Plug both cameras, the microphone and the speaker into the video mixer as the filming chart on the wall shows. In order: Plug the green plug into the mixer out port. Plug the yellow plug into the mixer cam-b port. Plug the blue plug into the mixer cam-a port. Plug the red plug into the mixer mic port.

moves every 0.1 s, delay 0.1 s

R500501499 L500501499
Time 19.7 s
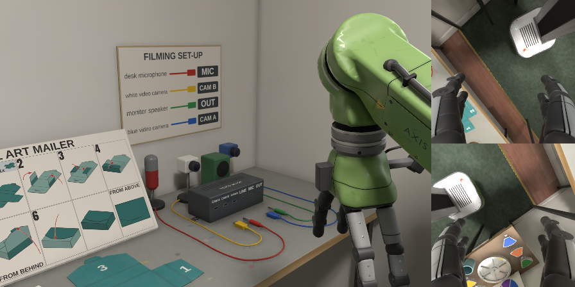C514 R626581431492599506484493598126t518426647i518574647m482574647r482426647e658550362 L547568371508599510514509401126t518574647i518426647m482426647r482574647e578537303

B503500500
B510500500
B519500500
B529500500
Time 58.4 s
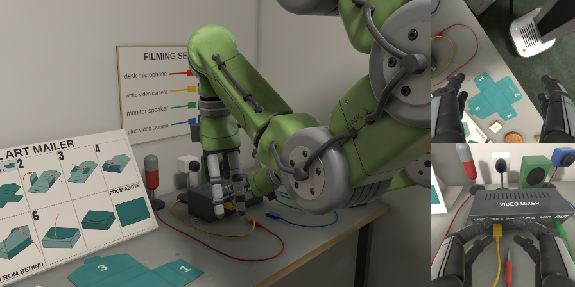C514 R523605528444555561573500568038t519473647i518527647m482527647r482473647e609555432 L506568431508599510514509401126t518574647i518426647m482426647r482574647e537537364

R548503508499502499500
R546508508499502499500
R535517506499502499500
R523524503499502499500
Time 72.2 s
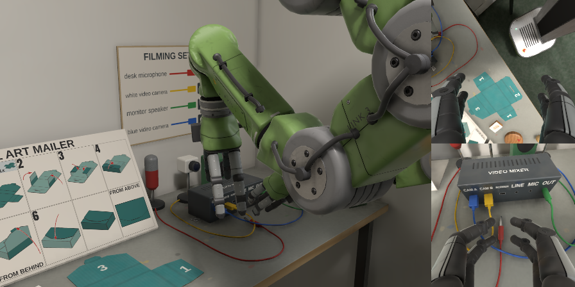C514 R534613519457573553578500562025t519480647i518520647m482520647r482480646e611553429 L506568431508599510514509401126t518574647i518426647m482426647r482574647e537537364

R500510500
hold
hold
R501501498i500499500m500499500
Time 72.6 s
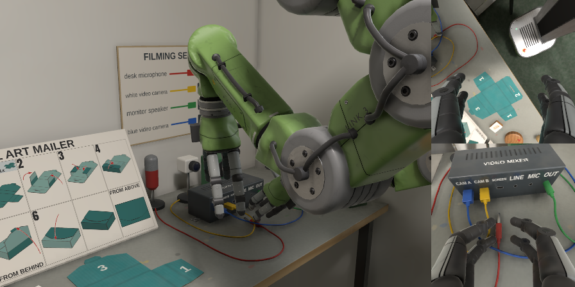C514 R534616519458574553579500562025t519480647i518520647m482520647r482480646e610553430 L506568431508599510514509401126t518574647i518426647m482426647r482574647e537537364

R500507497t500505500i500494500m500495500r500504500
R498513496500501499500
R497513496t500505500i500494500m500495500r500504500
R496509496t500505500i500494500m500494500r500505500
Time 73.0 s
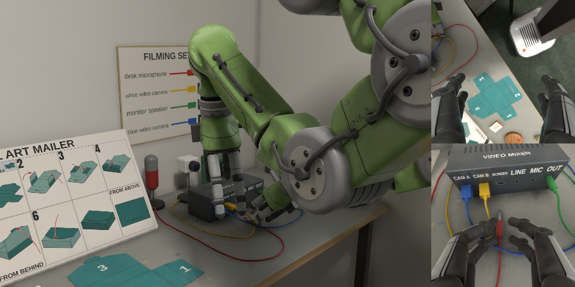C514 R533619518459574553579500561016t519484647i518515647m482517647r482483646e610554430 L506568431508599510514509401126t518574647i518426647m482426647r482574647e537537364

R498508496t500505500i500494500m500495500r500504500
R499505498t500505500i500494500m500494500r500504500
R500503499t500505500i500494500m500494500r500505500
Rt500505500i500494500m500494500
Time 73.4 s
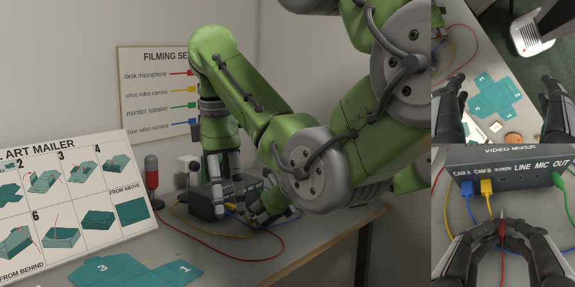C514 R532621517459574554579500561002t519491647i518508647m482510647r482487647e609554430 L506568431508599510514509401126t518574647i518426647m482426647r482574647e537537364

Rt500505500i500494500m500494500r500505500
Rt500505500i500493499m500494499r500503500
Rt500506500m500499500r500501500
Rt500507499m500499499
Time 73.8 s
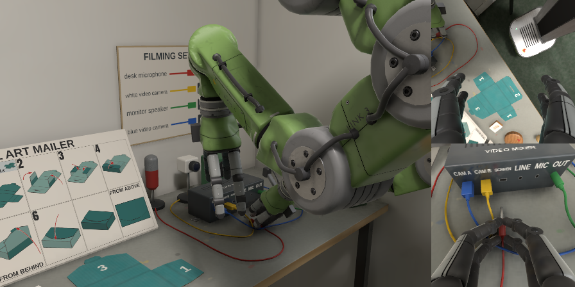C514 R532621517459574554579500561000t519493648i518506649m482508648r482488647e609554430 L506568431508599510514509401126t518574647i518426647m482426647r482574647e537537364

Rt500509496i500486494m500488495r500512496
Rt500509495i500485493m500487495r500513495
Rm500487495
hold
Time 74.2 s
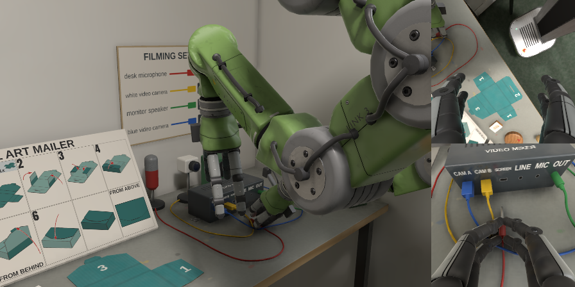C514 R532621517459574554579500561000t519495648i518506648m482507647r482490647e609554430 L506568431508599510514509401126t518574647i518426647m482426647r482574647e537537364

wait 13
R501500503500499500500
R502496507
R506491516501498501500
R511488524501497501500t500509496i500485493m500487495r500512495
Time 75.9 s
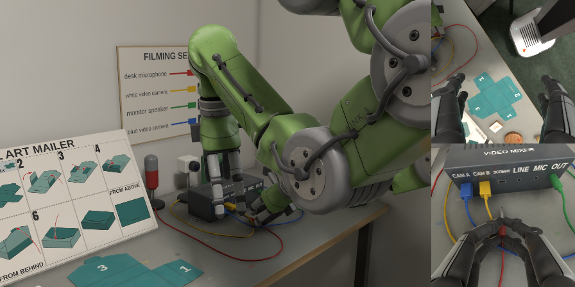C514 R533620520458574553578500562000t519495648i518506648m482506647r482490647e609554431 L506568431508599510514509401126t518574647i518426647m482426647r482574647e537537364

R518486532501496501500t500510495i500483492m500486494r500514494
R523487536501495501500t500511495i500482492m500485493r500515494
R521489534501495501500t500512494i500481491m500484492r500517493
R515491529501496501500t500513494i500480490m500482491r500518492
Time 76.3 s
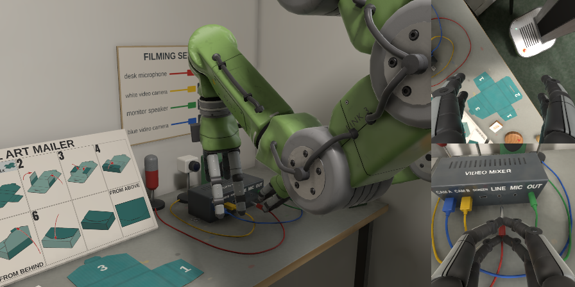C514 R540615533454572551575500567000t519495648i518505649m482506648r482490647e609553435 L506568431508599510514509401126t518574647i518426647m482426647r482574647e537537364

R507494520t500514493i500478489m500481490r500519491
R501498512501499500500i500477488m500480489r500520490
R498499505t500515492i500476487m500479488r500522489
R499500501t500516492i500475486m500477488r500523489
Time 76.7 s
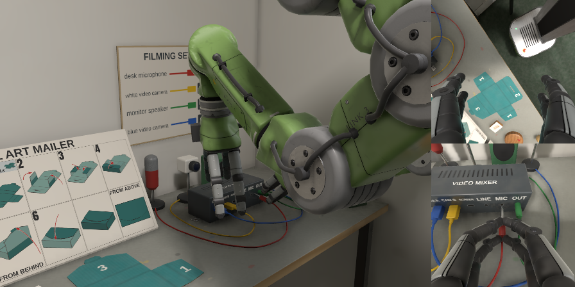C514 R542612541452572551572500569000t519495647i518505648m482506648r482490647e607552442 L506568431508599510514509401126t518574647i518426647m482426647r482574647e537537364

Rt500517491i500474485m500476487r500524488
Rt500518491i500472484m500475486r500525487
Rt500519490i500471483m500474485r500526486
Rt500519489i500470482m500473484r500528485
Rt500520489i500469481m500471483r500529484
Rt500521488i500468480m500470482r500530483
Rt500522488i500467479m500469481r500531482
